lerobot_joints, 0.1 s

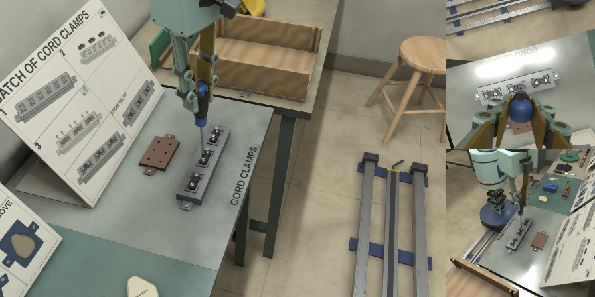R joints 44 40 92 0 48 159, 631 -577 217, 0 0 -100, 39 92 0, 32. Torso joints 145. Camera 394 28 726, 21 -67 -71, -96 -29 0
{"j1.pos": 43.7, "j2.pos": 40.3, "j3.pos": 92.0, "j4.pos": -0.3, "j5.pos": 47.6, "j6.pos": 159.3, "grip.pos": 18, "t1.pos": 145.2}

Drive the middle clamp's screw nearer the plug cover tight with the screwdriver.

{"j1.pos": 43.6, "j2.pos": 40.1, "j3.pos": 91.9, "j4.pos": -0.3, "j5.pos": 48.0, "j6.pos": 143.9, "grip.pos": 0, "t1.pos": 145.4}
